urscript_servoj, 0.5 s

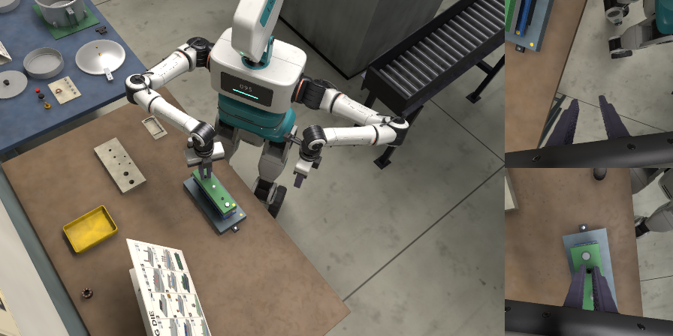R joints 99 17 -89 94 -81 93 -144, 435 -27 133, 0 0 -100, -66 75 0, 14. L joints 126 72 -104 127 -69 100 -36, 330 300 182, 0 0 -100, -100 1 0, 40. Torso joints 356. Base. Camera 1100 339 1453, -50 -14 -86, -39 92 7
servoj([1.7349, 0.3035, -1.5479, 1.6393, -1.4090, 1.6298, -2.5171]) # right
rq_move(227) # right
servoj([2.2016, 1.2577, -1.8219, 2.2099, -1.2111, 1.7372, -0.6262]) # left
rq_move(175) # left
set_torso([0.356])
set_base([0.000, 0.000, 0.0000])

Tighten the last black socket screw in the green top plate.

servoj([1.7304, 0.3063, -1.5447, 1.6505, -1.4202, 1.6297, -2.8799]) # right
rq_move(255) # right
servoj([2.2021, 1.2572, -1.8216, 2.2090, -1.2104, 1.7378, -0.6266]) # left
set_base([0.000, 0.000, 0.0005])
